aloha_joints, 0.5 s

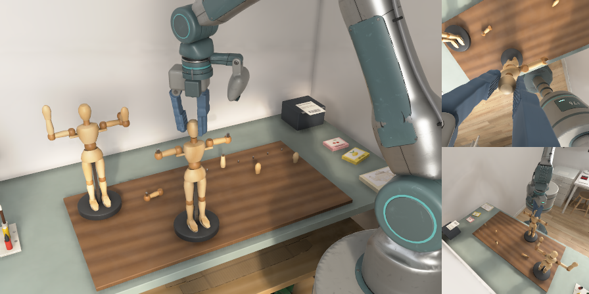R joints -33 23 101 -1 57 -120, 472 285 311, -1 -2 -100, -45 -89 2, 29. Torso joints 269. Camera -488 466 844, 83 -20 -51, -23 -97 0
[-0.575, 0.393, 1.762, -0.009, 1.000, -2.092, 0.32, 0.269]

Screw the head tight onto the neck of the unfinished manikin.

[-0.591, 0.391, 1.768, 0.018, 0.992, -1.106, 0.25, 0.269]
